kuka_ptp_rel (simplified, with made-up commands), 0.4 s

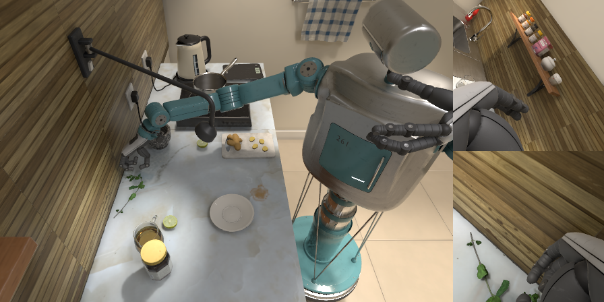R joints 55 49 -25 55 50 -59 25, 619 -542 65, 14 22 -96, 85 -53 0, 8, tips 18 31 107, 18 64 108, 6 43 74. L joints 101 43 -35 121 -111 76 -35, 439 95 581, 32 -95 3, -91 -30 28, 96, tips 15 12 123, 21 -106 124, 4 -106 125. Torso joints 349. Camera 882 185 849, -50 -51 -70, -71 70 0

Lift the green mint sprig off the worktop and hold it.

R: PTP_REL {A1 -0.98, A2 -0.42, A3 0.08, A4 -0.62, A5 -0.21, A6 1.32, A7 0.02}
R: GRIP(8.4)
